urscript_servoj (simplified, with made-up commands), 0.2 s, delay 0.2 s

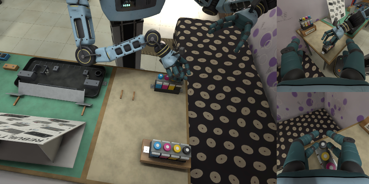R joints 37 12 -66 113 8 -69 129, 457 128 138, 63 52 -57, 64 -77 0, 17, tips 19 -17 131, 19 16 131, -19 18 131, -19 -18 131. L joints -2 53 29 114 -64 85 -138, 421 280 291, 32 -85 -41, -94 -35 1, 112, tips 19 66 131, 19 -66 131, -19 -66 131, -19 66 131. Torso joints 708. Base. Camera 785 -204 679, -48 17 -86, 29 96 3
right: servoj([0.6386, 0.2054, -1.1472, 1.9759, 0.1349, -1.2100, 2.2448])
right: rq_move(216)
right: set_thumb([0.019, -0.017, 0.131])
right: set_index([0.019, 0.016, 0.131])
right: set_middle([-0.019, 0.018, 0.131])
right: set_ring([-0.019, -0.018, 0.131])
left: servoj([-0.0291, 0.9207, 0.4977, 1.9980, -1.1122, 1.4921, -2.4013])
left: rq_move(0)
left: set_thumb([0.019, 0.066, 0.131])
left: set_index([0.019, -0.066, 0.131])
left: set_middle([-0.019, -0.066, 0.131])
left: set_ring([-0.019, 0.066, 0.131])
set_torso([0.708])
set_base([0.000, 0.000, 0.0000])

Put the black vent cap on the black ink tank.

right: servoj([0.6283, 0.2019, -1.1563, 1.9763, 0.1232, -1.2077, 2.2498])
right: rq_move(217)
right: set_index([0.019, 0.016, 0.132])
right: set_middle([-0.019, 0.010, 0.128])
right: set_ring([-0.019, -0.011, 0.129])
